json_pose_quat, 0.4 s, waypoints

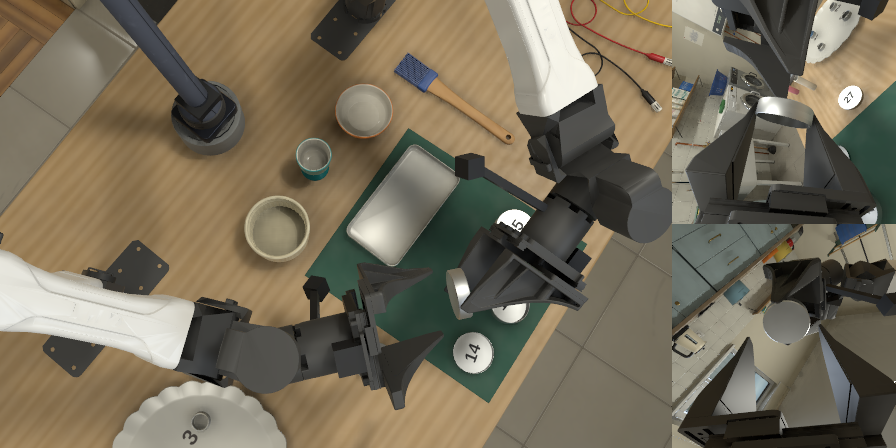R 399 -48 201, 63 78 -1, -71 58 41, 72. L 422 -14 200, 3 -96 -27, -34 24 -91, 55. Camera 348 -148 879, -12 16 -98, 79 62 0
{"right": {"position": [0.399, -0.048, 0.201], "rotation": [0.557, -0.164, 0.691, 0.430], "gripper": 0.072}, "left": {"position": [0.422, -0.014, 0.200], "rotation": [0.093, 0.148, -0.782, 0.598], "gripper": 0.055}}

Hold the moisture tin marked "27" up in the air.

{"right": {"position": [0.405, -0.038, 0.200], "rotation": [0.580, -0.173, 0.676, 0.420], "gripper": 0.069}, "left": {"rotation": [0.093, 0.147, -0.782, 0.599], "gripper": 0.045}}
